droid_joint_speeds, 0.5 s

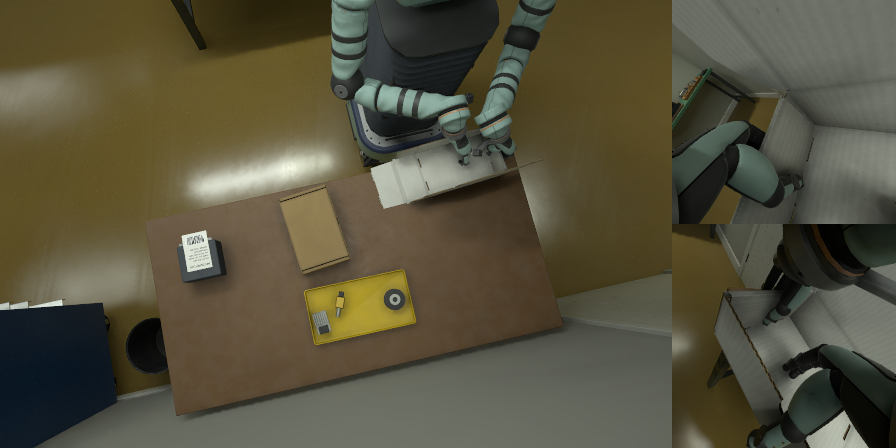R joints 30 16 -46 104 46 -100 66, 394 -5 744, -21 -2 -98, 89 40 -20, 76, tips 13 -2 104, 18 86 105, 4 86 105. L joints 25 -1 -28 93 32 -141 144, 438 103 738, -7 -12 -99, -47 -87 13, 4, tips 14 -28 103, 17 -48 104, 4 -40 104. Torso joints 235. Base. Camera 706 -438 1975, -13 3 -99, 22 97 0

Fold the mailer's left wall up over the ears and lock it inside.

[0.01, 0.00, 0.00, -0.01, 0.01, 0.00, -0.01, 0.05, 0.000, 0.000, 0.000, 0.000, 0.000, 0.000, 0.000, 0.000, 0.000, 0.01, 0.04, -0.05, -0.08, -0.02, 0.13, 0.00, 1.00, 0.012, 0.008, 0.004, 0.001, -0.013, 0.006, 0.001, -0.011, 0.007, -0.001, 0.000, 0.000, 0.000]
